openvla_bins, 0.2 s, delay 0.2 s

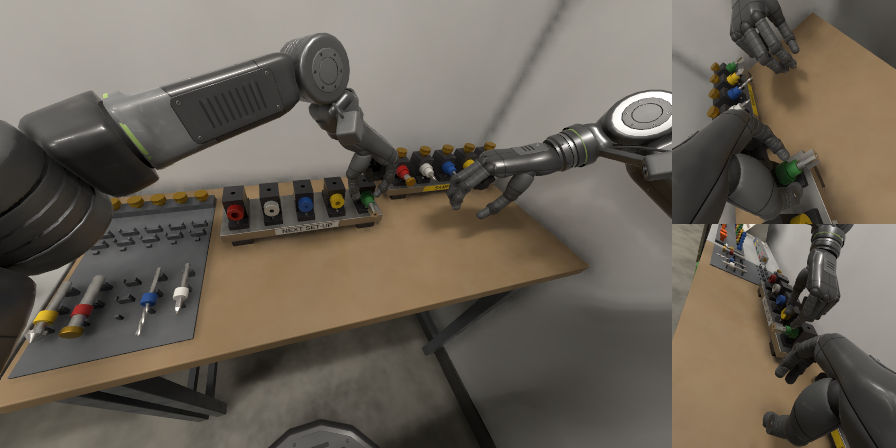R 253 -32 422, -33 70 63, -93 -37 -7, 40, tips 15 19 125, 23 74 125, 6 75 125, -10 40 66, -21 39 60. L 61 -61 434, -7 68 73, -96 15 -24, 16, tips 15 -25 124, 15 -68 126, 7 -43 74, -10 -40 66, -21 -39 60. Base. Head -15 31. Camera 362, 7 -69 -72

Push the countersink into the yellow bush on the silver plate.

128 128 128 128 128 128 107 128 128 128 128 128 128 128 128 128 128 128 128 128 128 128 96 138 116 127 130 128 40 128 128 128 128 128 128 128 128 128 128 128 128 128 128 128 128 128 128 128 128
